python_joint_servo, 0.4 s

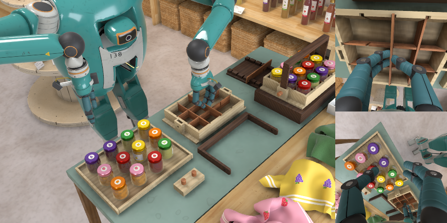R joints 87 92 -67 128 102 -85 -93, 358 -292 995, 1 1 -100, -86 50 0, 54, tips 0 -36 145, 12 35 146, -12 35 146. L joints 87 40 -77 93 -100 86 -20, 475 87 856, 1 9 -100, -1 -100 -9, 0, tips 0 7 145, 12 -7 146, -12 -7 146. Torso joints 469. Base. Camera 1193 -651 1711, -60 47 -65, 67 74 -8
right.servo_j([1.514, 1.607, -1.173, 2.241, 1.774, -1.477, -1.624])
right.gripper.move(0.054)
right.move_thumb(0.000, -0.036, 0.145)
right.move_index(0.012, 0.035, 0.146)
right.move_middle(-0.012, 0.035, 0.146)
left.servo_j([1.525, 0.700, -1.351, 1.617, -1.738, 1.505, -0.341])
left.gripper.move(0.000)
left.move_thumb(0.000, 0.007, 0.145)
left.move_index(0.012, -0.007, 0.146)
left.move_middle(-0.012, -0.007, 0.146)
torso.move(0.469)
base.move(0.000, 0.000, 0.000)

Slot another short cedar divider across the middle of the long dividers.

left.servo_j([1.510, 0.694, -1.360, 1.611, -1.755, 1.490, -0.342])
left.move_thumb(0.000, -0.017, 0.130)
left.move_index(0.012, 0.013, 0.135)
left.move_middle(-0.012, 0.012, 0.136)
